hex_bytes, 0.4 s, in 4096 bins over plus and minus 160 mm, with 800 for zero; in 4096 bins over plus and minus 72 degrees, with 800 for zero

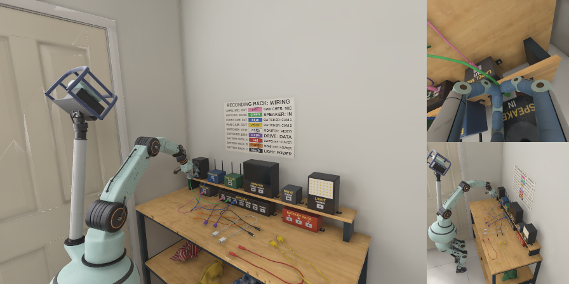R -171 486 1513, 33 87 36, 11 -42 90, 1, tips 0 -3 132, 11 6 133, -8 4 131. Base. Camera 628, -1 15 99, 100 5 0

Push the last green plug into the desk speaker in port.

7D0840836800800800FF78008197F27DA7E47D881B7F17E4800800800
